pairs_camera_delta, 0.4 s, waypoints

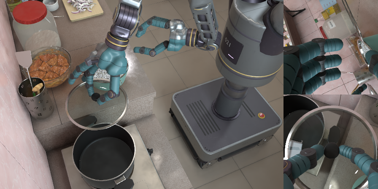R -185 3 1163, -37 80 48, -70 -58 42, 31, tips 0 -29 232, 37 125 232, 0 30 234, -37 125 232. L -10 -310 1375, -96 -18 23, -6 90 43, 57, tips 0 97 232, 37 12 215, 0 11 215, -37 11 215. Camera 1958, 1 -59 -80

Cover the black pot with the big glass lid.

R: position x=+27 y=+141 z=-58 rotation rx=-0.7 ry=-3.4 rz=-3.4 grip=-15 thumb thumb_x=+0 thumb_y=+24 thumb_z=-10 index index_x=+0 index_y=+0 index_z=+0 middle middle_x=+0 middle_y=-38 middle_z=-16 ring ring_x=+0 ring_y=+0 ring_z=+0 | L: position x=+0 y=+0 z=+0 rotation rx=+0.0 ry=+0.0 rz=+0.1 grip=-1 thumb thumb_x=+0 thumb_y=+0 thumb_z=+0 index index_x=+0 index_y=+0 index_z=+0 middle middle_x=+0 middle_y=+0 middle_z=+0 ring ring_x=+0 ring_y=+1 ring_z=+0
